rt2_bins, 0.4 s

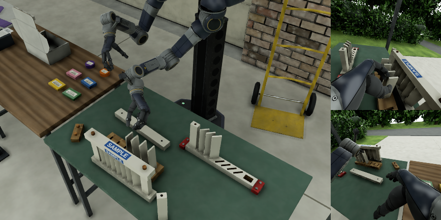R 482 -22 183, -22 60 -76, 94 34 0, 96, tips 15 -12 123, 21 106 124, 4 106 125, -13 107 122, -28 104 102. L 647 380 159, 73 29 -62, 31 -95 -8, 22, tips 15 -28 124, 24 -65 126, 6 -65 125, -10 -40 66, -22 -39 59. Base. Camera 1039 1205 1109, -41 -60 -69, -82 58 -2

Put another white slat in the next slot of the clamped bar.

0 128 128 128 128 128 128 0 128 128 128 128 128 128 128 128 128 128 128 128 128 128 128 129 140 122 112 125 130 192 128 128 128 128 128 128 128 128 128 128 128 128 128 128 128 128 128 128
